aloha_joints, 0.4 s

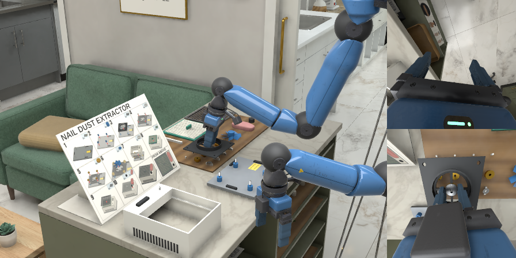R joints 41 12 105 -2 -106 9, 421 -523 79, 13 -17 -98, -78 -63 0, 30. L joints -22 24 88 0 -111 22, 532 31 69, 0 0 -100, 0 100 0, 94. Torso joints 745. Base. Camera 1209 930 864, -41 -82 -40, -89 45 -2
[-0.388, 0.411, 1.533, 0.000, -1.945, 0.388, 1.00, 0.714, 0.217, 1.838, -0.042, -1.845, 0.156, 0.32, 0.745, 0.000, 0.000, 0.000]

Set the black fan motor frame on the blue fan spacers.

[-0.388, 0.411, 1.534, 0.000, -1.945, 0.388, 1.00, 0.528, 0.029, 2.092, -0.080, -1.927, 0.322, 0.23, 0.745, 0.000, 0.000, 0.001]
